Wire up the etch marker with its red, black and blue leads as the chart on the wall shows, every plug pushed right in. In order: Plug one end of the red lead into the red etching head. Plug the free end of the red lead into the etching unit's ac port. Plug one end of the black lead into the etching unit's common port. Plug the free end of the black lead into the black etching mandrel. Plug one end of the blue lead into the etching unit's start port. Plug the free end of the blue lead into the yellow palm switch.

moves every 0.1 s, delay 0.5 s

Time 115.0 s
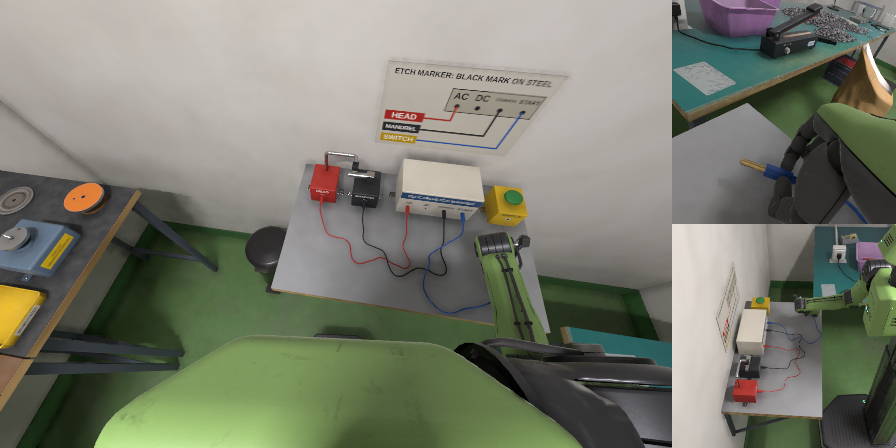C561 R621686292530595512528503404001t518534606i519556608m506545563r490543556e586626242

R503499506501495501500
R508499512501491502500
R512499519501486503500
R515498524502483504500
R515498526502482504500
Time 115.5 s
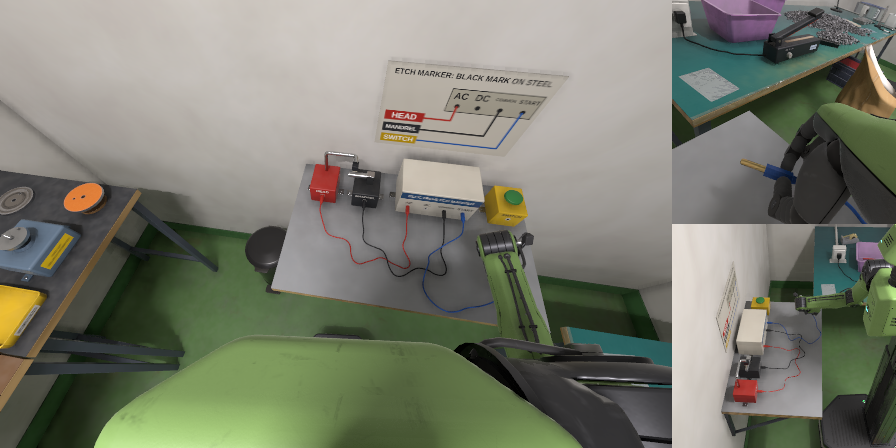C561 R621683292531594513529503404001t518534606i519556608m506545563r490543556e587625240

R514499526502481503500
R514499527502481503500
R513499527501481502500
R512499527501481502500
R512500527501482501500
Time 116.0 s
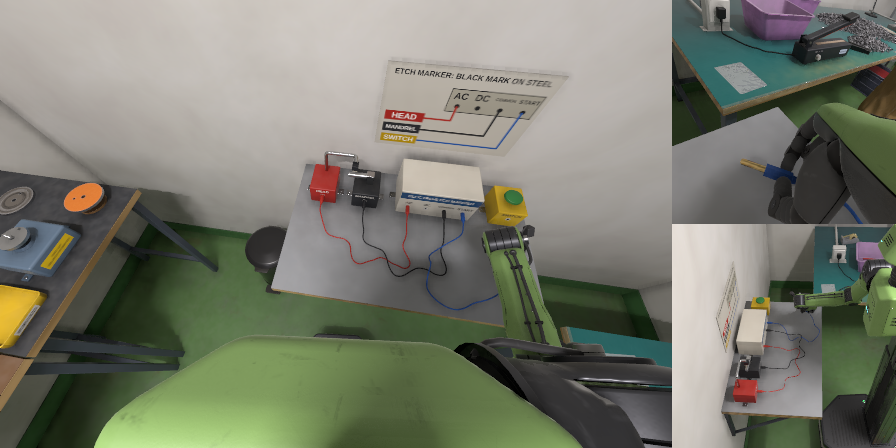C561 R625683300524595520546507412001t518534606i519556608m506545563r490543556e590624243

R511500528501482501500
R510500528501481501500
R510501529501481500500
R509503528501482500500
R507505525501483500500
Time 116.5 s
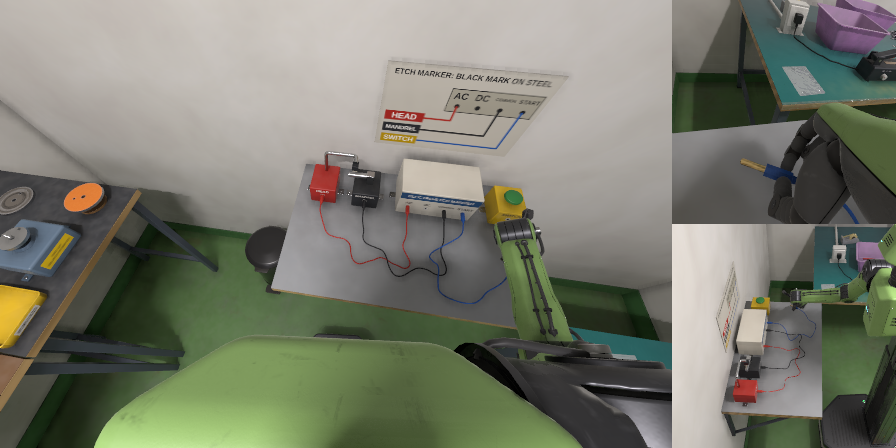C561 R632683315510596528574512434001t518534606i519556608m506545563r490543556e592621248

R506505521501486499500
R504503516501490499500
R503502511501493499500
R501501505500496500500
hold
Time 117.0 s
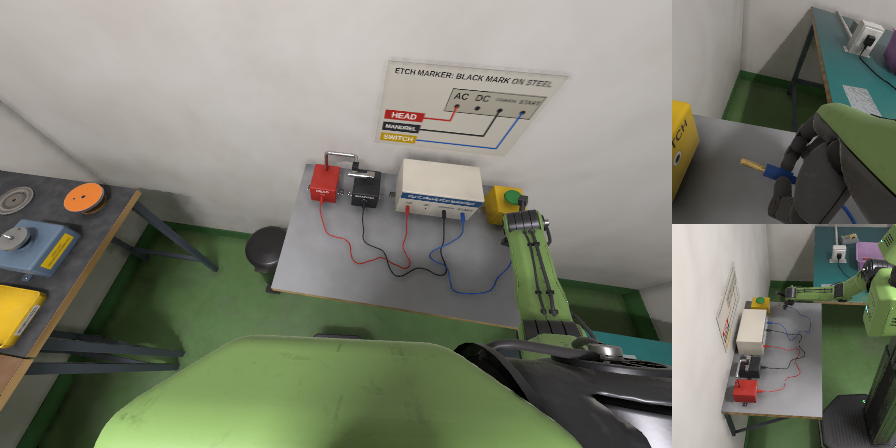C561 R637684330498595530592514463001t518534606i519556608m506545563r490543556e593619256

R500499500500500500500
hold
R501500501
R503500506
R504499510500500501500
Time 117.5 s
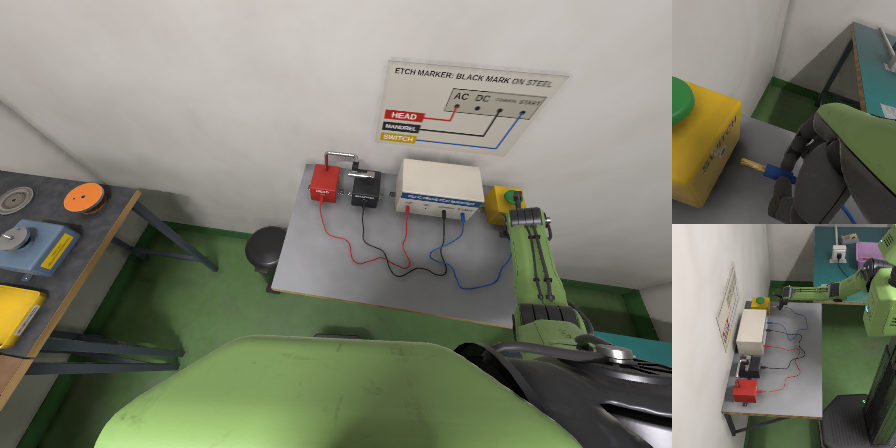C561 R639685338493595530597513480001t518534606i519556608m506545563r490543556e592618262

R503499511500500501500
R502499509500500501500
R502499507500500501500
R502499506
R501499504
R500499502500500500500
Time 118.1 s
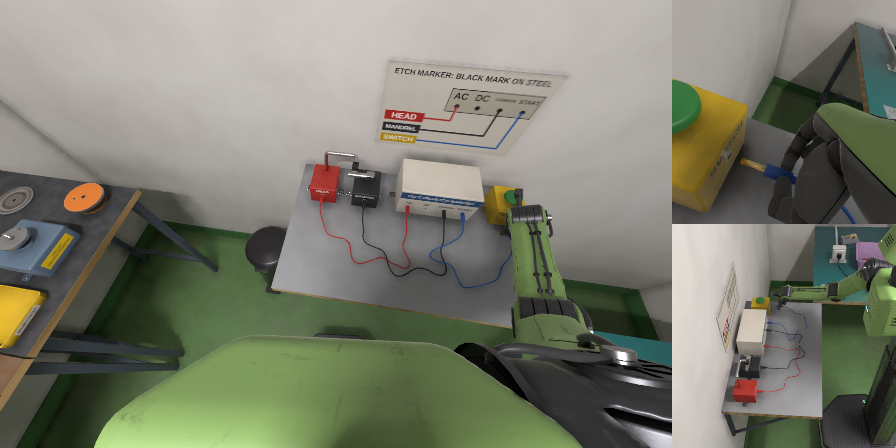C561 R640685340492595530597514480001t518534606i519556608m506545563r490543556e592617265

hold
hold
R500500500t502511494i501489494
R500500502t503517490i503484490
R501500505500500501500t503518489i503483489
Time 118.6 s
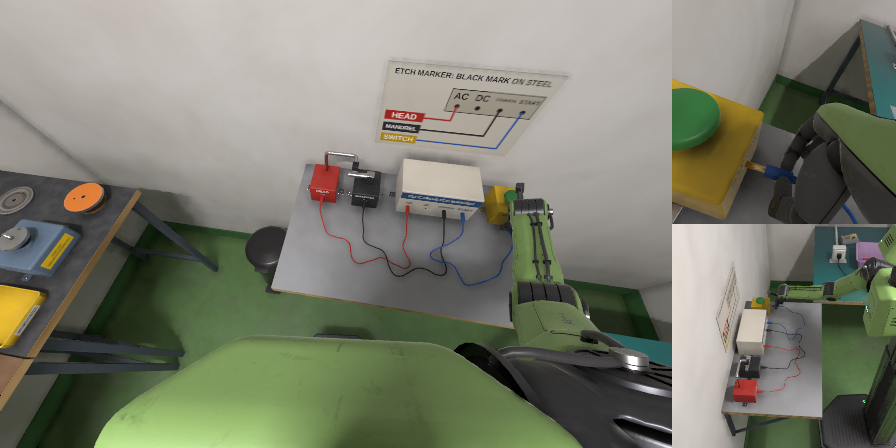C561 R641685344491595530597516480002t518534606i519556608m506545563r490543556e591615270

R501499507t503519488i504482488
R501499508500501501500
R501499509501500501500
R501499510501500501500
R501499510500500502500
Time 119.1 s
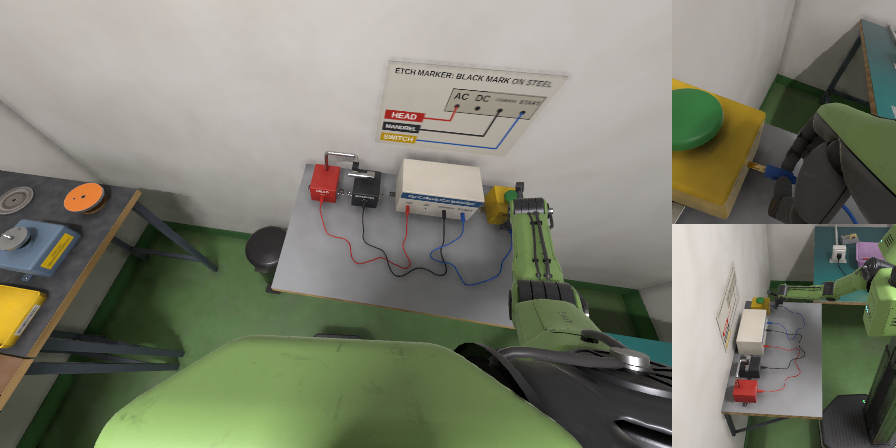C561 R641685345490595530597516480001t518534606i519556608m506545563r490543556e591614272

R502498512
R502498513501500502500
R502498512
R502498510501500501500
Rt504518489r500501500
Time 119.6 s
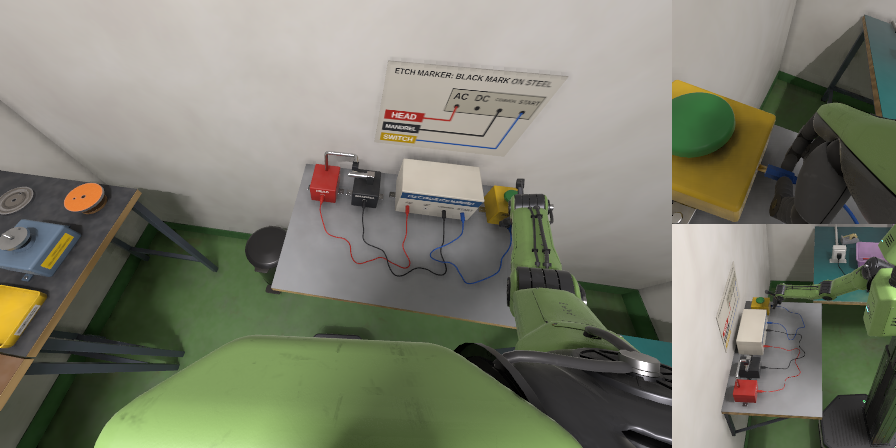C561 R642685348488595530596518480001t517535606i519556609m506545563r490543556e591612276

hold
hold
hold
R501498504
R501499501501499498500
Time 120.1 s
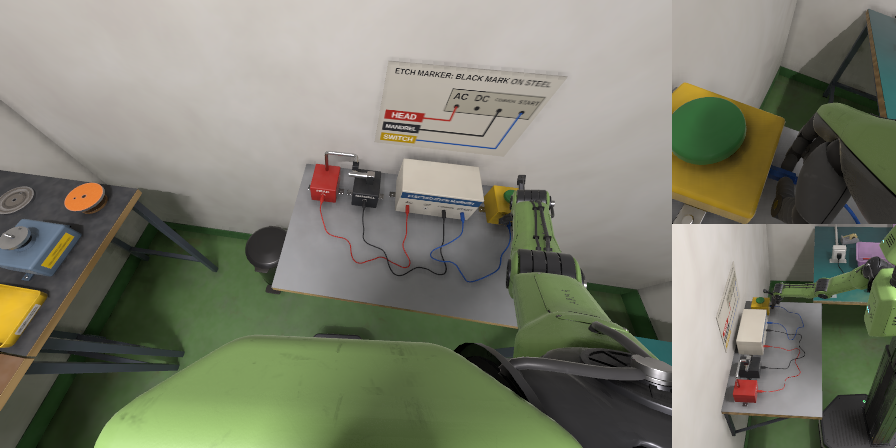C561 R642685351486594530596521480001t516535606i518556609m506545563r490543556e590608283

R501499498
R500499497500500499500
R501499497
R501500497
hold
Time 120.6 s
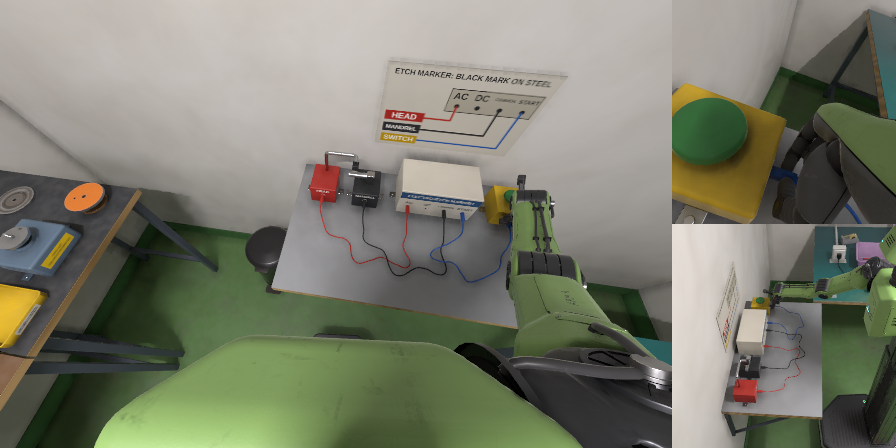C561 R642685351486594530596520480000t515535606i519556609m506545563r490544556e590608282

hold
R501500498t501510495i502490494
R501500499t499500500i500499500
Rt500498500i500501500
R501500499t500497500i499503500
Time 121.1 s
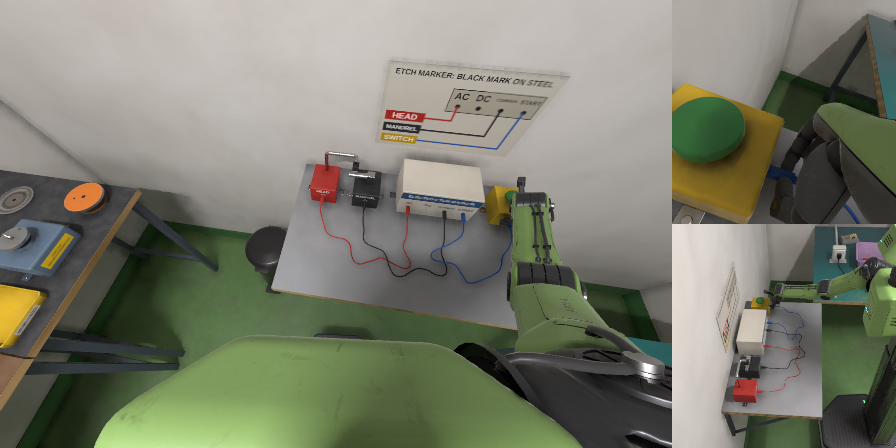C561 R642685349488594531596519480001t517535606i519555608m506545563r490544556e590611277

R501498498499500500500t500496499i499504499
R501494496499501499500t500493500i499510499m500499503r500499502
R500489492499501498500t500491500i499511499m500499507r500499505
R499485487499501496500t500495500m500498507r500499505
R497479479499501495500t500499500m500499507r500499505
R495475472498502494500m500500505r500499505
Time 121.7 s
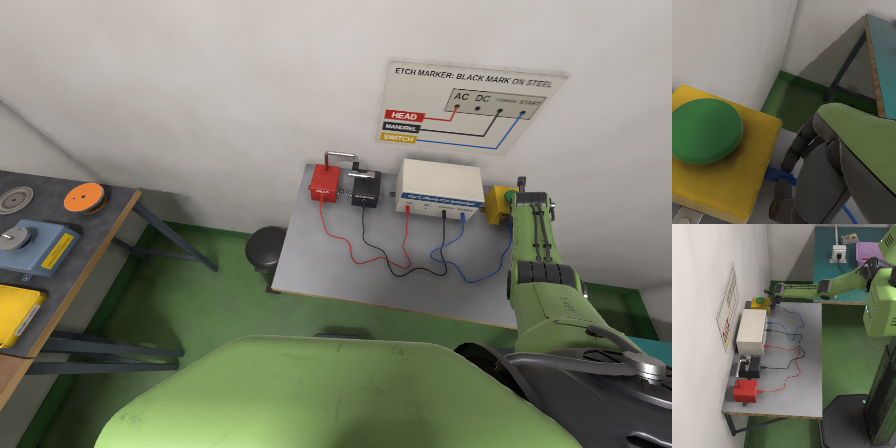C561 R642685349488594531596519480004t517532607i519557609m506545563r490544556e591610278

R493470467498502493500r500498504
R493468466498502492500r500499503
R493470469498502493500m500500501
R494475474498502494500
R495482481498501495500
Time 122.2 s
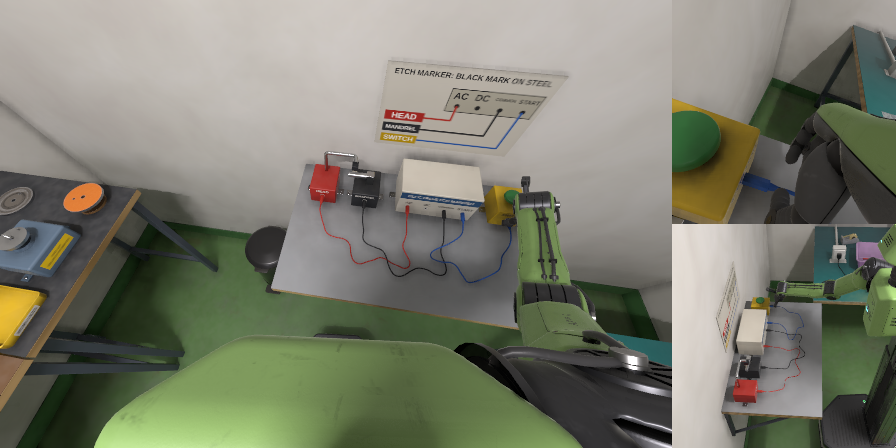C561 R642678343494596529597513478017t517524607i517569608m506543570r490542561e593615267

R497488486499501497500
R498493493499501498500
hold
R500500500
hold
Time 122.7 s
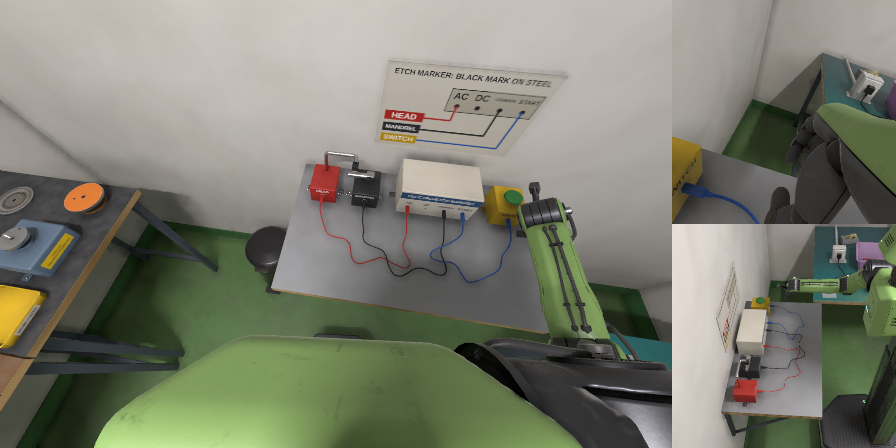C561 R640662326508596526597499474017t517525607i517569608m506543574r490541566e601615247

hold
hold
hold
hold
hold
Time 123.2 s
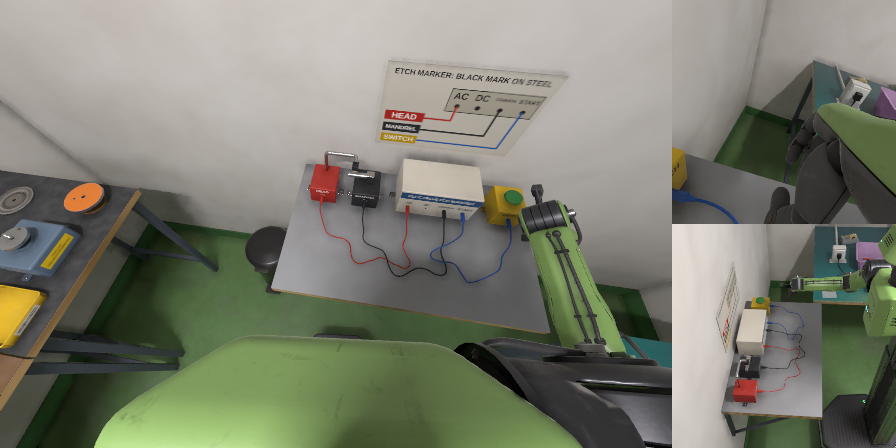C561 R639659322512596525596495473017t517525607i517569608m506543574r490541566e603614243

hold
hold
hold
hold
hold
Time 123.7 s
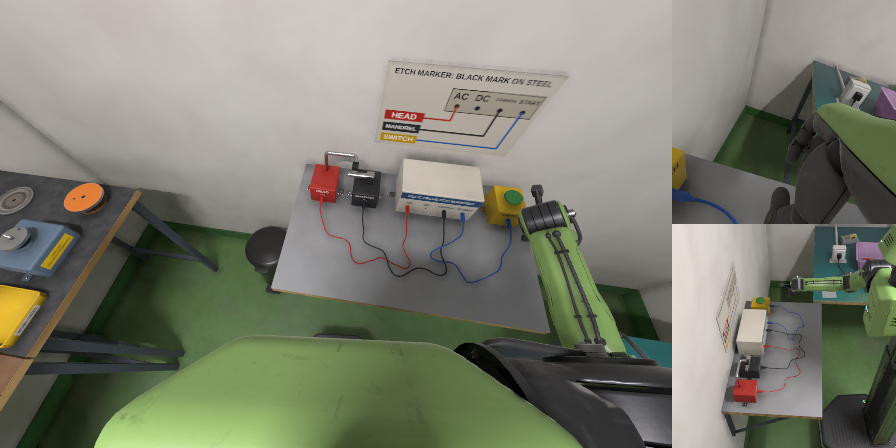C561 R639659322512596524596495473017t517525607i517569608m506543574r490541566e603614243

hold
hold
hold
hold
hold
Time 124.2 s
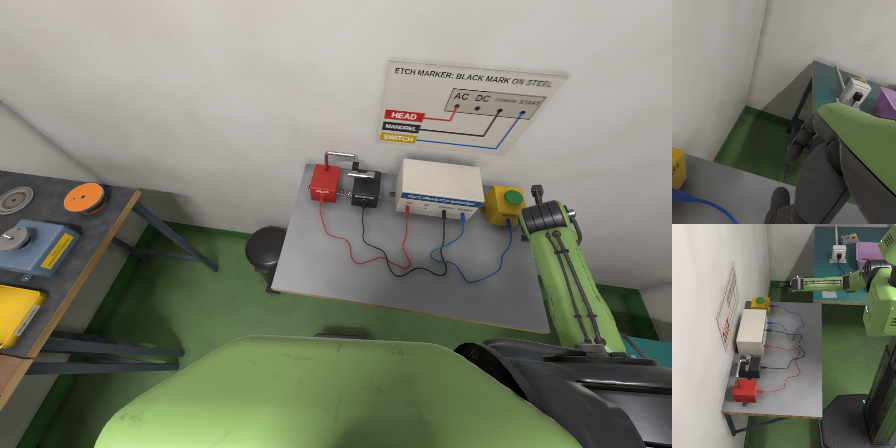C561 R639659322512596524596495473017t517525607i517569608m506543574r490541566e603614243

done
